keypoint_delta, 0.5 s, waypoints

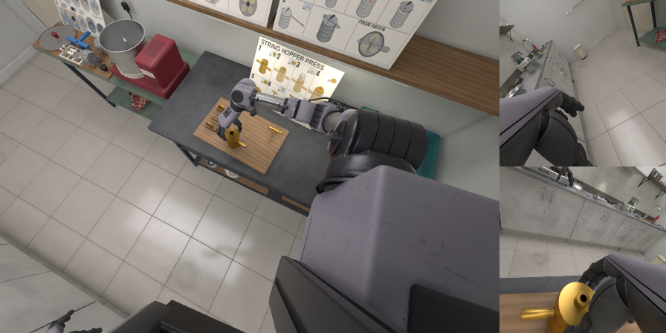R -84 778 419, 9 99 -14, -89 2 -45, 64, tips 15 8 125, 24 87 126, 5 86 125, -12 41 58, -27 39 53. L -552 741 -303, 0 100 0, 94 0 -34, 96, tips 15 12 123, 26 -105 124, 5 -106 125, -16 -106 122, -40 -102 103. Base. Camera 892, 0 95 31, 100 0 0

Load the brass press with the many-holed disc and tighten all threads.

R522502498441502425475500577t501519499i499491500m500491499r500502497l500501498 L500500500499499499499499499 B500500500
